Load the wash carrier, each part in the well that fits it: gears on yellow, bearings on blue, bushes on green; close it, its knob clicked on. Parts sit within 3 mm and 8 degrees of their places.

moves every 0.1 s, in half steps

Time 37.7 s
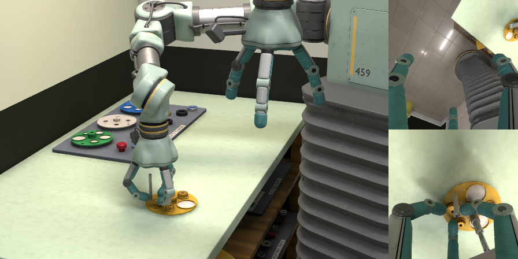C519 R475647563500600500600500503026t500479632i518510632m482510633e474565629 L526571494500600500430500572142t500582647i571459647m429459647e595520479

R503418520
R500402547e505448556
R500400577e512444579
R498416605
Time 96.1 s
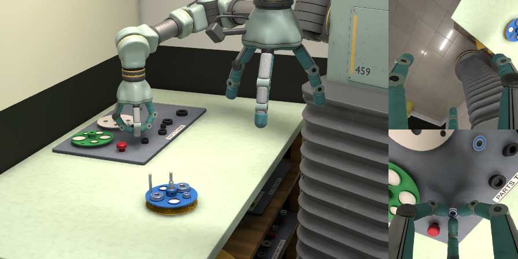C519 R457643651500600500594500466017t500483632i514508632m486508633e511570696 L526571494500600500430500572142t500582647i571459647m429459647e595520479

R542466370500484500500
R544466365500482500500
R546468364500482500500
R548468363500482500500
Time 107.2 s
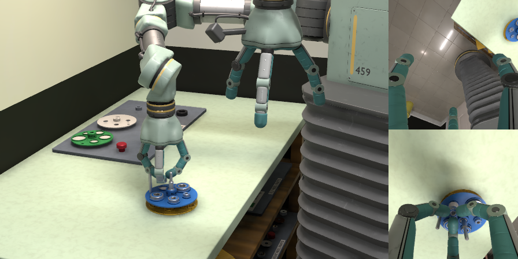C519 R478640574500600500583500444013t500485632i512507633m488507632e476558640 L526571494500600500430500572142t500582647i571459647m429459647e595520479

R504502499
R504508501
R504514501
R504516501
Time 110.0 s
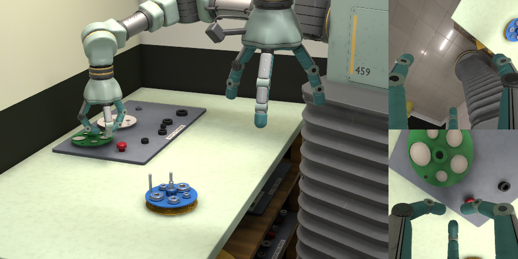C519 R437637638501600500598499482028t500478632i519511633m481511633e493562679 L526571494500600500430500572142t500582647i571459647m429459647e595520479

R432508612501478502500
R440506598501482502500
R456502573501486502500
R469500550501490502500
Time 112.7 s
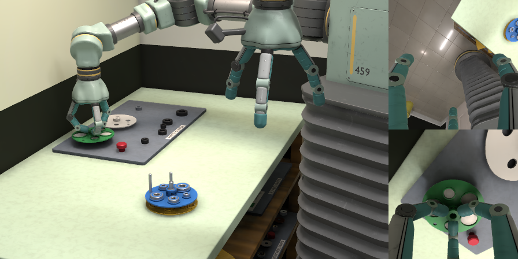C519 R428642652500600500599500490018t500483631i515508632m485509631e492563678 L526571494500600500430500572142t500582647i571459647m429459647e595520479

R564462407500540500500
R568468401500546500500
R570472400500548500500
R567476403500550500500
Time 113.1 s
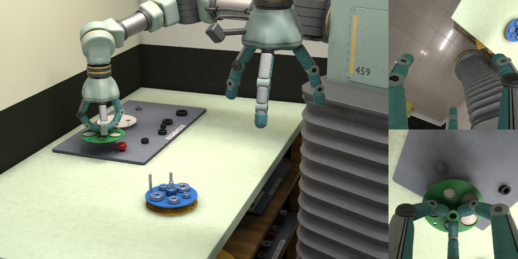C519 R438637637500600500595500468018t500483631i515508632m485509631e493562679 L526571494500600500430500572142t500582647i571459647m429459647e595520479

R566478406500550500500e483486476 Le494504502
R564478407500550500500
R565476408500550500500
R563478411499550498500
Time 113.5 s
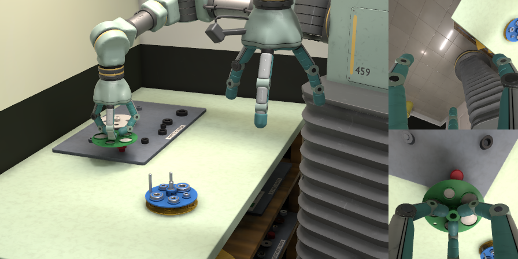C519 R447634622499600500583501444018t500483631i515508632m485509631e491560676 L526571494500600500430500572142t500582647i571459647m429459647e595520479

R563478411499552498500
R562480412499552498500
R562478412500550500500
R563480411500550500500
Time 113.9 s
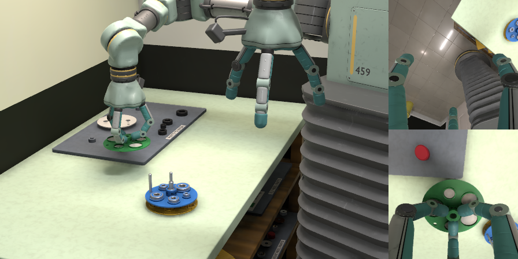C519 R456631608500600500565500424018t500483631i515508632m485509631e487559670 L526571494500600500430500572142t500582647i571459647m429459647e595520479

R563478409500550500500
R563478409498550501500
R564478407498550501500e469484426
R566478406498550501500
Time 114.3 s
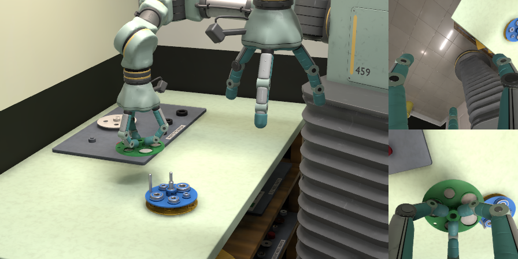C519 R465628594500600500542500409018t500483631i515508632m485509631e482557661 L526571494500600500430500572142t500582647i571459647m429459647e595520479

R567478403500552500500
R570478400500552500500
R571482397499550498500
R567494403499542498500
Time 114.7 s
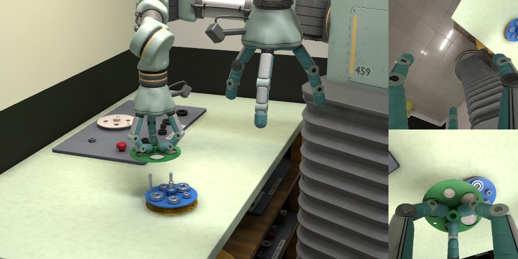C519 R475625578500600501516501401018t500483631i515508632m485509631e478555647 L526571494500600500430500572142t500582647i571459647m429459647e595520479

R559506417500532500500
R541518443500520500500i492495495m508494496
R526522467
hold
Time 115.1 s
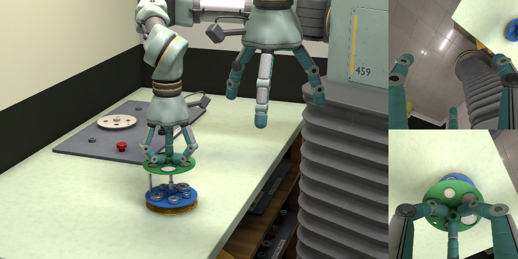C519 R482628567500600501502501400018t500483632i515508632m485508632e475557636 L526572493500600500430500572142t500582647i571459647m429459647e595520479

R507508495
R504500499498500501500
hold
hold
hold
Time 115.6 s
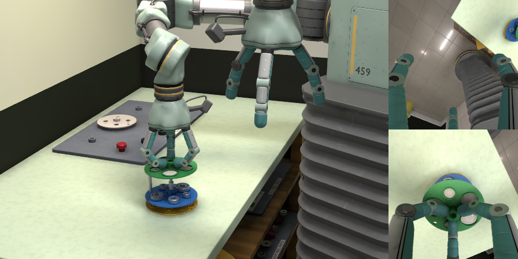C519 R483629566500600500502500400018t500483632i515508632m485508632e475558635 L526571494500600500430500572142t500582647i571459647m429459647e595520479

R504504501501500502500
R504510499499500504500
R504518499500498506500m509495494e498504490
R504522499498498507500e500504487
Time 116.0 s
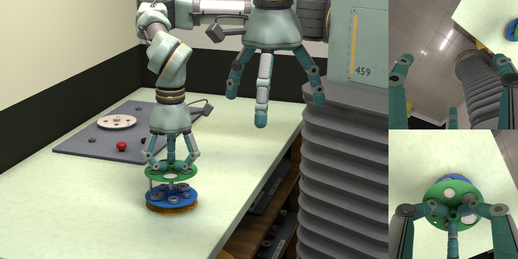C519 R483631566498600500502500400018t500483632i515508632m485508632e475558635 L526571494500600500430500572142t500582647i571459647m429459647e595520479

R504526499500498506500e498510488
R504530501e498516490
R503532501501500502500e498518490
R503534501
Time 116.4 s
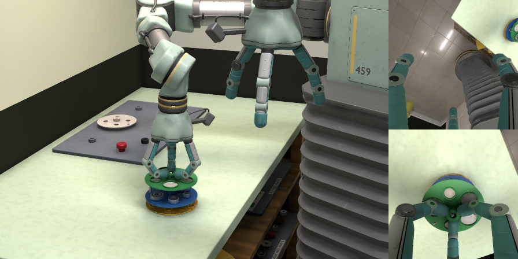C519 R483636566496600500503500400018t500483632i515508632m485508632e475560634 L526571494500600500430500572142t500582647i571459647m429459647e595520479

R503528501
R502520499t500504497i494496496m506496496
R502512499t500502499i498499499m502498499
R502508499t500499500i501500500m499500500
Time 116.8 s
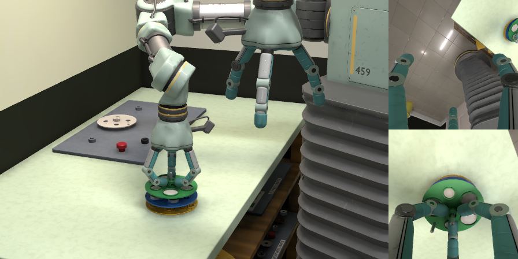C519 R483640566496600500502500400019t500482632i515508632m484508632e475562633 L526571494500600500430500572142t500582647i571459647m429459647e595520479

Rt500498500i502501500m498501500
R503498501t500497500i503502500m498502500
R503486501t500497500m498501500
R503472508499500498500
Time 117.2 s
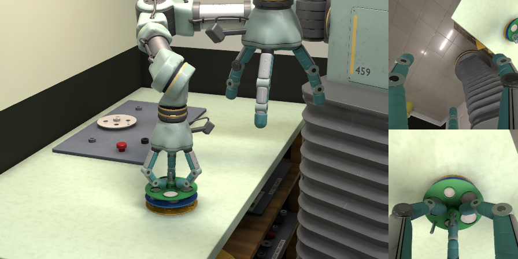C519 R483640566496600500502500400026t500479632i518510632m482510632e475562633 L526571494500600500430500572142t500582647i571459647m429459647e595520479

R499456532501500496500t500499500i501501500m499501500
R495450563499498492500t500501501i499500500m500501500
R491460599500494494500t500503499i496498498m504499498
R491478627501488496500t500503500i498499500m502499500
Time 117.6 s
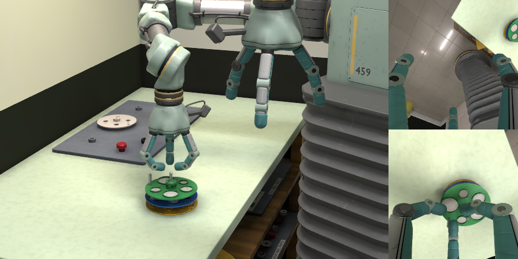C519 R482633576499600500504500400023t500480632i517509632m483510632e476559643 L526571494500600500430500572142t500582647i571459647m429459647e595520479

R489494645501484497500t500502499i497499498m503498498
R489504651502482499500t500501501i500500501m500500501
R487510652500480500500t500501500i497499499m503498499
R489512651500480500500t500499501i501501501m499501501
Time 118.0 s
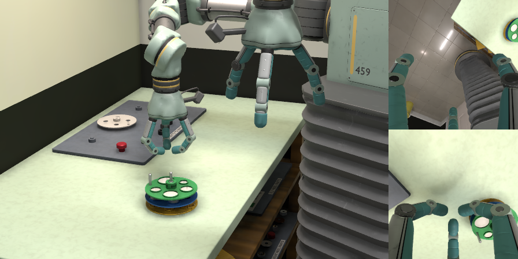C519 R480634596500600500512500401020t500481632i515509632m484509632e484560665 L526571494500600500430500572142t500582647i571459647m429459647e595520479

R489512651500480500500t500500501m499500501
R487512652502480499500
R488512653502478499500i501500501
R488512653502478499500e604524605
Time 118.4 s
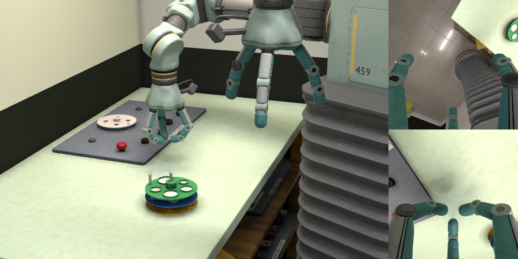C519 R478637623500600500525499403022t500481633i516510632m484509633e499563686 L526571494500600500430500572142t500582647i571459647m429459647e595520479

R488514653501478502500
R488514653501478502500
R488514653501478502500
R488512653502478499500e594506559
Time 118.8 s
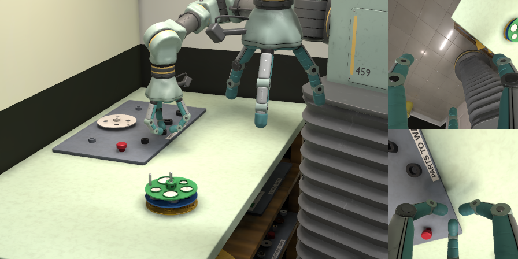C519 R475639647500600499536499407022t500481633i517509633m484509633e517566701 L526571494500600500430500572142t500582647i571459647m429459647e595520479

R487510652502478499500
R488512649502480499500
R489512638501482502500
R491510620501486502500
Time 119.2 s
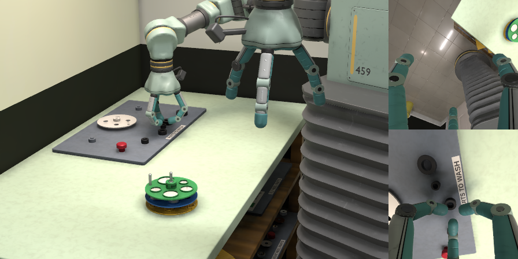C519 R473642670500600500545499411022t500481633i517509633m484509633e530566708 L526571494500600500430500572142t500582647i571459647m429459647e594520479

R493504592501490502500
R496502565503492501500
R498500537
hold
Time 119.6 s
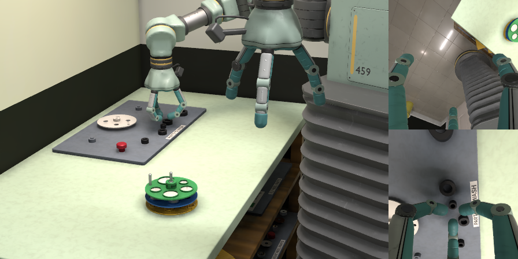C519 R473643680500600500549500413022t500481633i517509633m484509633e534565709 L526571494500600500430500572142t500582647i571459647m429459647e594520479

hold
R503496501500500500500
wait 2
R502504499
R504514499
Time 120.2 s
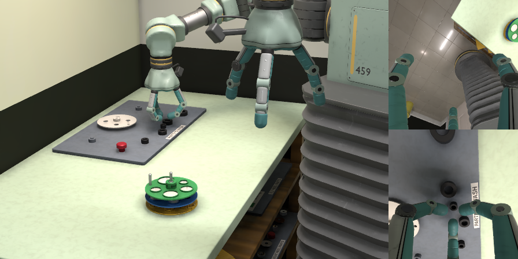C519 R473643681500600500549500413022t500481633i517509633m484509633e534565710 L526571494500600500430500572142t500582647i571459647m429459647e594520479

R504524499
R504528499e492516496
R502526499e492516496
R502522499t500505500i496498500m504498500e492514496
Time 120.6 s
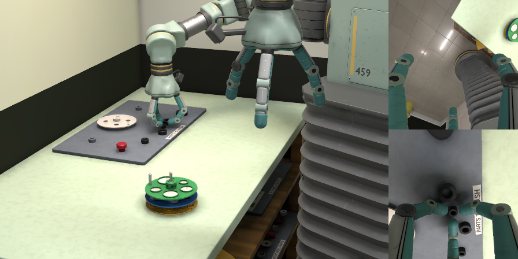C519 R473648680500600500549500413022t500481633i517509633m484509633e534566709 L526572494500600500430500572142t500582647i571459647m429459647e594521479

R502514499i495498500e495508498
R502508499t500505500i495497500m505498500e495504498
Rt500504500i495497500m505498500e495502498
Rt500501498i498498498m503499498
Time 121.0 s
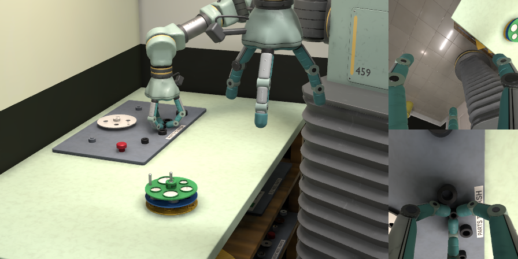C519 R473649680500600500549500413013t500486634i513507634m487507633e533567709 L526571494500600500430500572142t500582647i571459647m429459647e594520479

Rt500503496i495497495m505497495
Rt500505495i492496493m507495493
R504488499m507496495
R504474492i493496496
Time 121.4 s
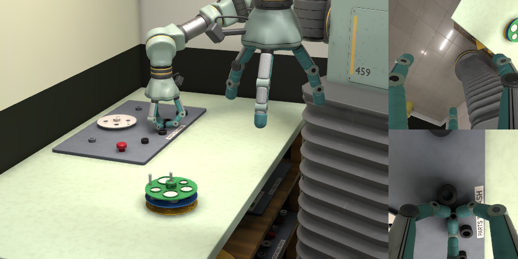C519 R473649680500600500549500413012t500486631i512507631m488507631e533567709 L526571494500600500430500572142t500582647i571459647m429459647e594521479

R510460469500498500500t500505498
R514454440500496500500
R518458404500492500500e470496488
R522466379500488500500
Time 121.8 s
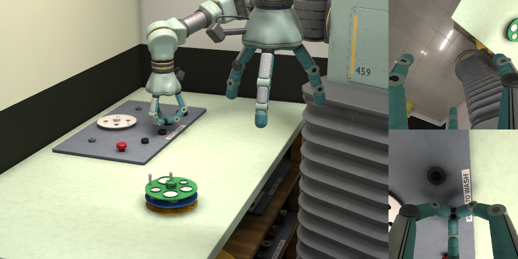C519 R474643671500600500551500414012t500486632i512507632m488507631e532565709 L526571494500600500430500572142t500582647i571459647m429459647e595520479

R525476363500486500500
R527482356500484500500
R528486356500484500500
R530486355498482501500
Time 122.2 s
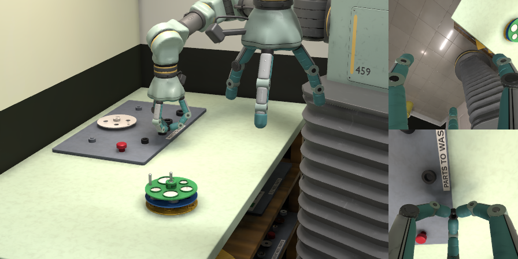C519 R477640648500600501558501419012t500486632i512507632m488507631e521565703 L526571494500600500430500572142t500582647i571459647m429459647e594520479

R530486355498482501500
R530486355498480501500
R528486354500480500500
R528486356499480498500
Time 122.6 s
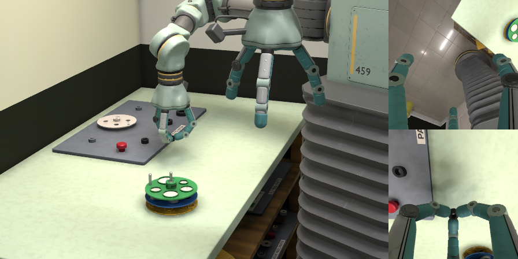C519 R481639628499600500566501425012t500486632i512507632m488507631e505564692 L526571494500600500430500572142t500582647i571459647m429459647e594520479

R528486354499482498500
R528486356500482500500
R530486353498482501500e407484361 Le494504502
R530486355498482501500
